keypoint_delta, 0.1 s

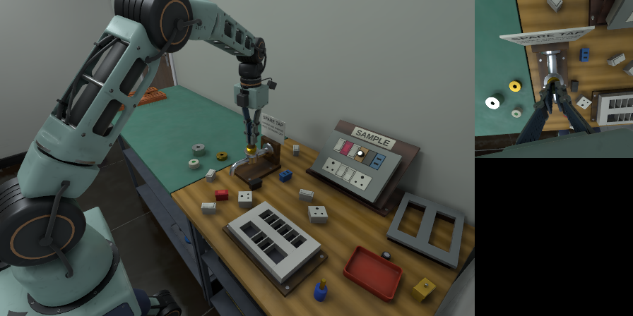R 32 411 739, 0 100 -1, 74 -1 -67, 8. Base. Camera 560, -2 55 83, 100 4 0

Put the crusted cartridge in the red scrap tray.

R499476499508500497496500507 B500500500
